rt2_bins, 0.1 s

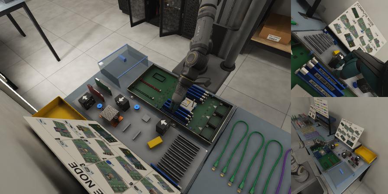R 476 111 66, 19 0 -98, 98 0 19, 2, tips 13 29 105, 13 50 106, 6 37 63. Base. Camera 823 269 684, -42 -40 -81, -63 77 -5

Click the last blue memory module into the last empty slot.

0 129 128 132 128 128 128 249 128 128 128 128 128 128 128 128 128 128 128 128
